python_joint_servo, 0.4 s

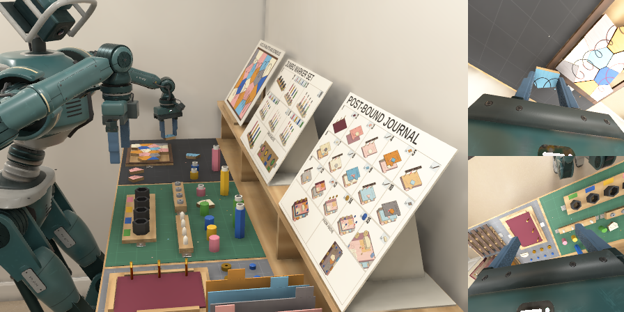R joints 113 81 -85 127 -71 109 -131, 311 -332 290, 1 0 -100, 0 100 0, 110. L joints 97 96 -115 83 -89 70 -69, 314 629 54, 2 2 -100, -83 -55 -3, 44. Torso joints 391. Base. Camera 550 -1457 652, 2 95 -31, 100 -1 2
right.servo_j([1.965, 1.417, -1.488, 2.219, -1.235, 1.900, -2.282])
right.gripper.move(0.110)
left.servo_j([1.687, 1.673, -2.007, 1.443, -1.561, 1.230, -1.213])
left.gripper.move(0.044)
torso.move(0.391)
base.move(0.000, 0.000, 0.000)

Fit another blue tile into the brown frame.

left.servo_j([1.659, 1.710, -1.975, 1.638, -1.647, 1.230, -0.727])
left.gripper.move(0.038)
